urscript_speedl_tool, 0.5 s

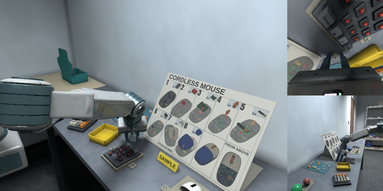R -54 490 735, -7 89 45, -99 0 -15, 30. Camera 505, 0 38 93, 100 1 0

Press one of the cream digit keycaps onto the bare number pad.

speedl(in_tool([-0.012, 0.000, -0.024, 0.00, 0.00, 0.00]), a=5)
rq_move(186)
